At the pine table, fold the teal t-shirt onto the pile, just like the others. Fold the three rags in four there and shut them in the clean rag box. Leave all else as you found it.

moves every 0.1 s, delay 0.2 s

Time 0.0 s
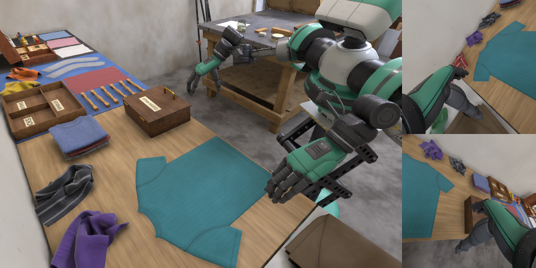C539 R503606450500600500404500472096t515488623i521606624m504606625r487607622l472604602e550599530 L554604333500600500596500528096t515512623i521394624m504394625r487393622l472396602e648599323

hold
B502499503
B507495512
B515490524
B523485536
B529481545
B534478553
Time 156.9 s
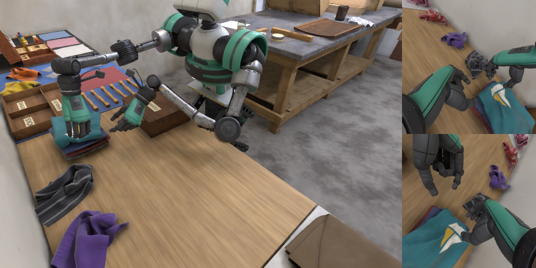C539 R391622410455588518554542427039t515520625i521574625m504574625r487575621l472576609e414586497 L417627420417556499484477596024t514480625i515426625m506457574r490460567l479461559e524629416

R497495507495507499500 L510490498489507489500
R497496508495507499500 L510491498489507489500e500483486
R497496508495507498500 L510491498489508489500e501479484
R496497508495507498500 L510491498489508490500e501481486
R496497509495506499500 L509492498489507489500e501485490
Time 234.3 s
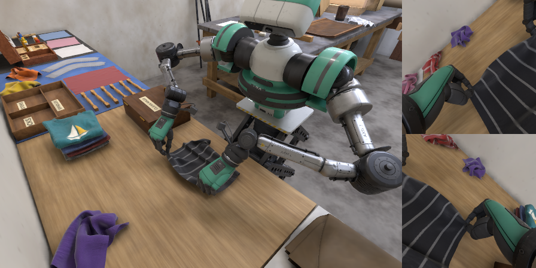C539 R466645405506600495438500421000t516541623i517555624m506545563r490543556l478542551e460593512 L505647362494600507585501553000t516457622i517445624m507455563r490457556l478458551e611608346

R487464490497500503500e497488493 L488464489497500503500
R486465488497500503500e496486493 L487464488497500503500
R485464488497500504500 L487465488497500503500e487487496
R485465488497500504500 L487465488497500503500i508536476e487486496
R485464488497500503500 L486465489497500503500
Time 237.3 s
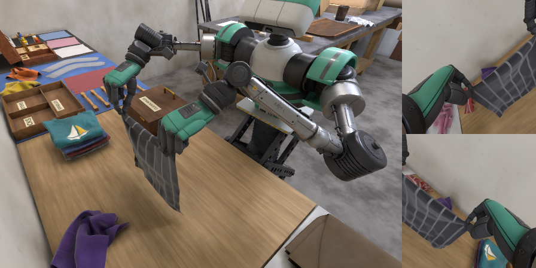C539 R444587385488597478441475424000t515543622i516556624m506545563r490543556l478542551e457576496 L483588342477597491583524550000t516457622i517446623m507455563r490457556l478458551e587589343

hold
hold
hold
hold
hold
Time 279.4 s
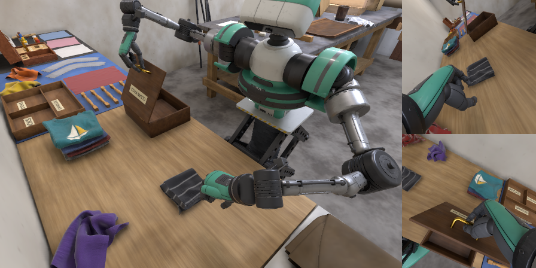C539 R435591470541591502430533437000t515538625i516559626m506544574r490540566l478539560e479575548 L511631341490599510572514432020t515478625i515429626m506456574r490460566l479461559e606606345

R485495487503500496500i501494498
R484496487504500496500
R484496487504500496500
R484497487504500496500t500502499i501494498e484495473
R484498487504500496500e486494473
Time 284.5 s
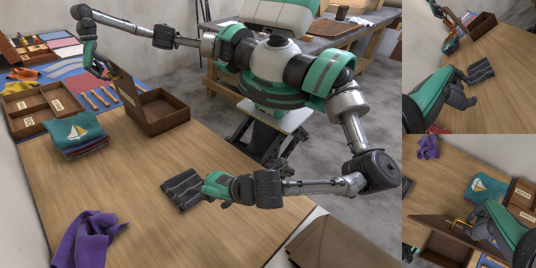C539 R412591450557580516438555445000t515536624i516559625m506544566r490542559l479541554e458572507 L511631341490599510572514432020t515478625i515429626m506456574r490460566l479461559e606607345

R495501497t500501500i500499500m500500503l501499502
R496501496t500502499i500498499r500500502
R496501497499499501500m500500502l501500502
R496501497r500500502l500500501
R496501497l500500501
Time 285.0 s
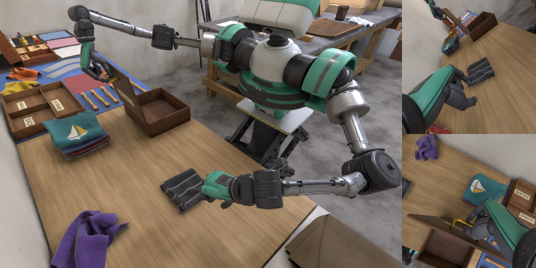C539 R410592448557581516437555445000t515537624i516559625m506544571r490541563l479539557e458571504 L511631341490599510572514432020t515478625i515429626m506456574r490460566l479461559e606607345

R496501496m500500501
R496502497500500501500
R496502497
R497502497499500501500
R496502497
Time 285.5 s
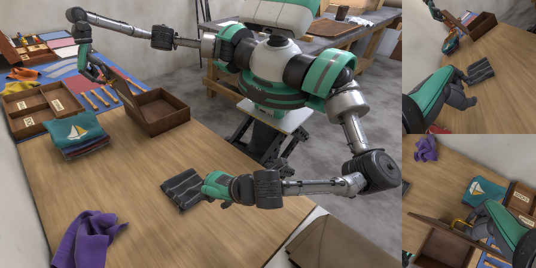C539 R407593446556582516437554444000t515537624i516559625m506544572r490541564l479539558e457571502 L511631341490599510572514432020t515478625i515429626m506456574r490460566l479461559e606607345

R496502497
R496503496t500503500
R500500500t500499500i500503501m500500502r500500502l500500502
hold
Rt500500499
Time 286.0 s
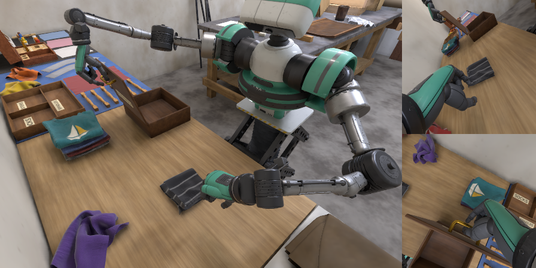C539 R406594445555582515437553443004t515532625i516558625m506544572r490541564l479539558e457571499 L512631341490599510572514432020t515478625i515429626m506456574r490460566l479461559e606607345

R500500500t500500499
hold
Rt500501499
Ri500501500
R498497500
R495493499t499500500i499502500
R489484497498501503500t500498500i499503499
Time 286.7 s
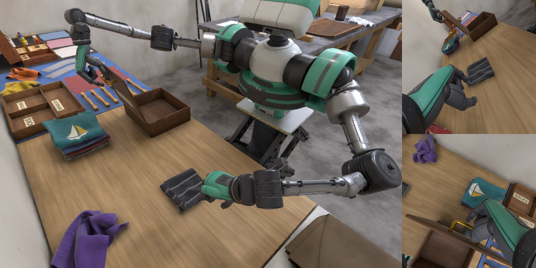C539 R406594445555582515437553443006t515531624i516561626m506544574r490541566l478539560e457571500 L511631341490599510572514432020t515478625i515429626m506456574r490460566l479461559e606607345

R483474496495501506500t500499501i499502500
R482468496492499509500t500496501i499504500
R486466496491498511500t500498500i500502500
R498469493492495511500t500496500i500504500
R513473488494492510500t501500500i500501500
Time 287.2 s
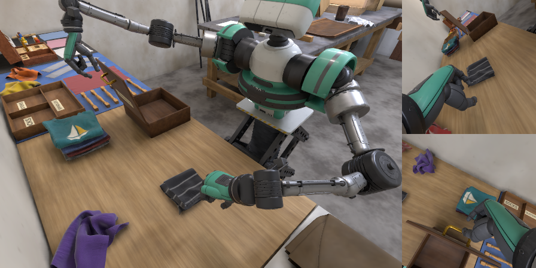C539 R399582443547588508433542439010t515529625i515565626m506544574r490541566l478539560e458565493 L511631341490599510572514432020t515478625i515429626m506456574r490460566l479461559e606607345

R528476480495490509500t501497500i500503500
R538478474495490508500t500499500i500501500e500505521
R544482470495489508500t500497500i500503500
R546486469495489508500t500499500i500501500
R544492469496488507500t500497500i500503500
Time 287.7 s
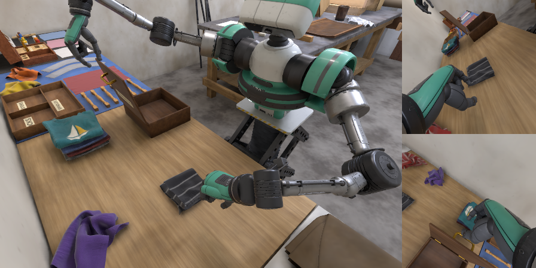C539 R410569433530595503438522425015t515526624i515568625m506544574r490541566l478539560e458564500 L511631341490599510572514432020t515478625i515429626m506456574r490460566l479461559e606607345

R541497471496487507500t500499500i500501500
R539502471497486506500t500498500i500502500
R540503471498485506500
R541506470498484506500t500498500i500502500e499501494
R541507470498484505500t500499500
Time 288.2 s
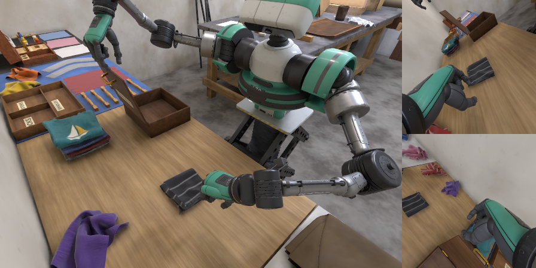C539 R433567418516599502455509411019t515523624i515570625m506544574r490541566l478539560e458568503 L511631341490599510572514432020t515478625i515429626m506456574r490460566l479461559e606607345

R540508472498484505500t500498500i500502500
R537510473498484506500
R533511475497484506500t500498500
R529512477497484505500
R526514480498484505500
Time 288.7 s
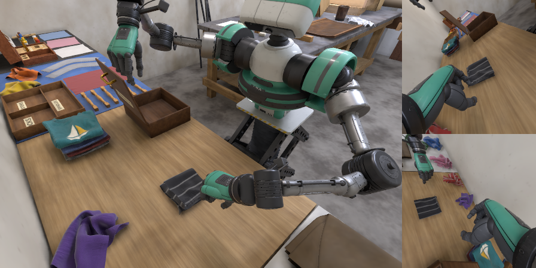C539 R454571403504600502483502402022t515521624i515573625m506544574r490541566l478539560e457569498 L511631341490599510572514432020t515478625i515429626m506456574r490460566l479461559e606607345

R524516481499484504500
R522520482499483504500
R520524483499483504500e499510492
R519529485499483503500e499511494
R518532486499483503500
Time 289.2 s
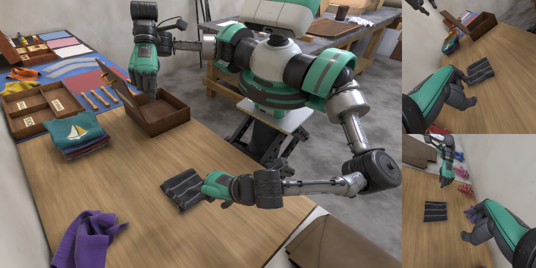C539 R466579394496600499510499400023t515520624i515573625m506544574r490541566l478539560e457574491 L511631341490599510572514432020t515478625i515429626m506456574r490460566l479461559e606607345

R517534486498483504500
R516537487498484504500
R514540489499484504500
R511542491499483503500
R508537493499485503500
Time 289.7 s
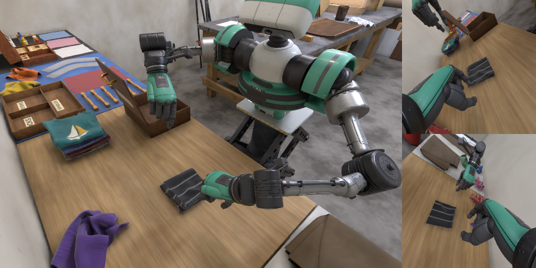C539 R476598386489599493542499409023t515520624i515573625m506544574r490541566l478539560e457581488 L511631341490599510572514432020t515478625i515429626m506456574r490460566l479461559e606607345

R505529496499489502500
R503517498499494501500e501504502
R502507500e501500501
hold
hold
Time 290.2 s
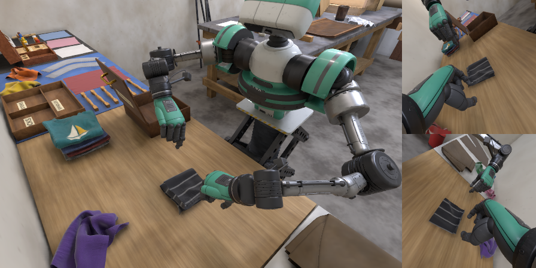C539 R479613383486598489560500420023t515520624i515573625m506544574r490541566l478539560e458589486 L511631341490599510572514432020t515478625i515429626m506456574r490460566l479461559e606607345

hold
R499499500
R500501500
R501506499
R501514497500499500500
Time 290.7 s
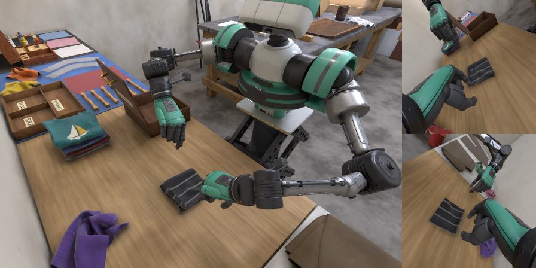C539 R479614383486598489559500420023t515520624i515573625m506544574r490541566l478539560e458589486 L511631341490599510572514432020t515478625i515429626m506456574r490460566l479461559e606607345

R502522496
R502528496501498500500
R502530496
R502530496500499501500
R502530497500498501500
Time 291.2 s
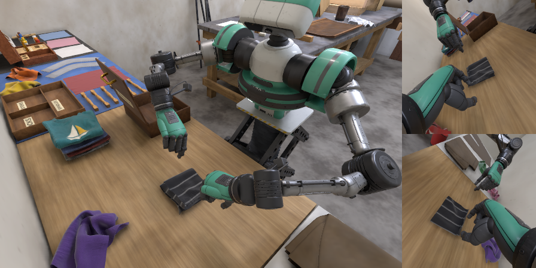C539 R480624381486599490561500421023t515520624i515573625m506544574r490541566l478539560e459593486 L511631341490599510572514432020t515478625i515429626m506456574r490460566l479461559e606607345

R502530498500498500500
R501530498e502509501
R501530499500499500500
R500529500
R501527500500499500500
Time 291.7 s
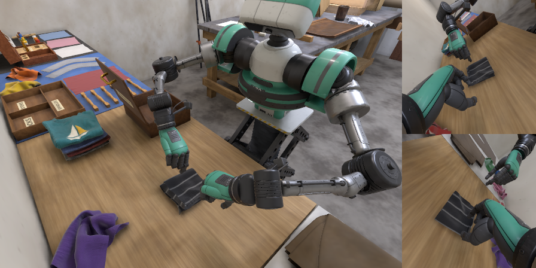C539 R480640379486598490563501422023t515520624i515573625m506544574r490541566l478539560e460599485 L511631341490599510572514432020t515478625i515429626m506456574r490460566l479461559e606607345

R500522500
R500515501
R500508501
hold
hold
